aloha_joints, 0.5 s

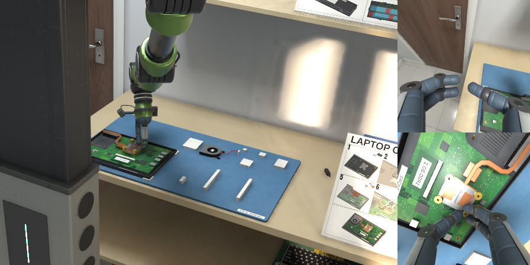R joints -35 37 33 -1 -107 -2, 495 70 897, 5 3 -100, 80 60 6, 1, tips 0 -10 146, 12 7 146, -12 9 147. L joints 42 -13 129 57 -96 58, 461 371 1146, 71 15 -68, 18 -98 -2, 12, tips 0 15 129, 12 -14 130, -12 -14 131. Torso joints 814. Base. Camera -997 -737 1854, 82 33 -47, 41 -91 7
[0.733, -0.220, 2.256, 0.989, -1.682, 1.008, 0.10, 0.000, 0.015, 0.129, 0.012, -0.014, 0.130, -0.012, -0.014, 0.131, -0.618, 0.639, 0.582, -0.026, -1.862, -0.027, 0.01, 0.000, -0.010, 0.146, 0.012, 0.007, 0.146, -0.012, 0.009, 0.147, 0.814, 0.000, 0.000, 0.000]

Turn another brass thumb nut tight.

[0.733, -0.220, 2.256, 0.989, -1.682, 1.008, 0.10, 0.000, 0.015, 0.129, 0.012, -0.014, 0.130, -0.012, -0.014, 0.130, -0.516, 0.475, 0.867, 0.570, -1.641, 1.081, 0.00, 0.000, -0.002, 0.143, 0.012, 0.004, 0.145, -0.012, 0.004, 0.145, 0.814, 0.000, 0.000, 0.000]
